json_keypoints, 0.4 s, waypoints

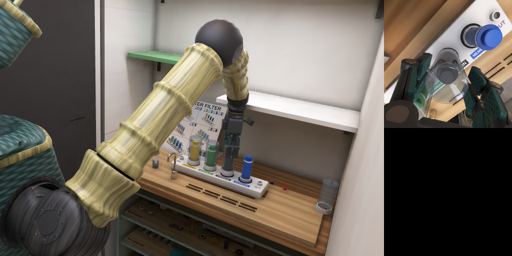R 847 -323 985, 1 0 -100, -91 -42 -1, 63. Base. Camera -314 -626 1479, 87 36 -33, 41 -91 9
{"arm": {"points": [845.6, -322.4, 1104.5, 884.4, -305.1, 984.9, 809.6, -340.2, 984.1]}, "base": [0.0, 0.0, 0.000]}

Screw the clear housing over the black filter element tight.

{"arm": {"points": [846.8, -322.0, 1102.7, 856.9, -281.1, 983.0, 838.8, -361.7, 982.4]}}
